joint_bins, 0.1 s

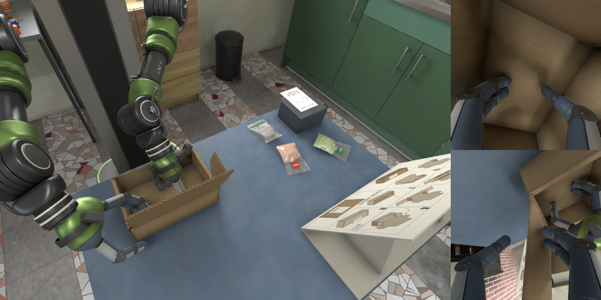R joints 1 5 84 22 -47 -146, 585 -104 130, 13 67 -73, -89 40 21, 52, tips 0 -34 145, 12 33 147, -12 36 147. L joints -36 4 74 -39 -53 -111, 474 1 21, 6 -3 -100, 97 24 5, 50, tips 0 34 145, 12 -31 146, -12 -35 147. Torso joints 759. Base. Camera 852 -83 640, -53 36 -77, 53 85 3

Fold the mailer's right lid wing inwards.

133 122 137 127 123 128 98 128 128 128 128 128 128 128 128 128 128 128 128 128 128 128 110 128 128 128 128 128 128 128 128 128 128 128 128 128
